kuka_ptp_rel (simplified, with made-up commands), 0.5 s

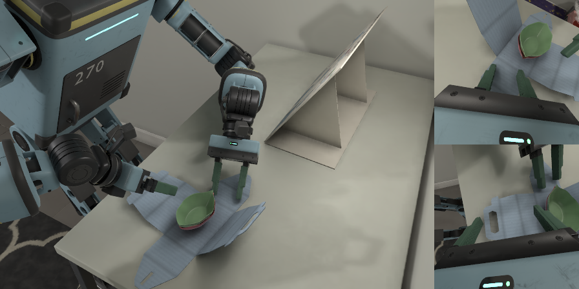R joints 68 71 -60 138 -104 46 -29, 369 -163 863, 21 65 -73, 98 -10 19, 110. L joints 74 17 -59 97 -123 58 -12, 514 -83 837, 22 -72 -66, -96 -29 0, 45. Torso joints 393. Base. Camera 783 -577 1443, -39 66 -64, 86 51 0

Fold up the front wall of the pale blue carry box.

R: PTP_REL {A1 4.83, A2 -1.00, A3 3.41, A4 -1.27, A5 6.41, A6 4.97, A7 -0.72}
L: PTP_REL {A1 0.01, A2 -0.02, A3 0.00, A4 -0.08, A5 0.03, A6 -0.02, A7 -0.05}
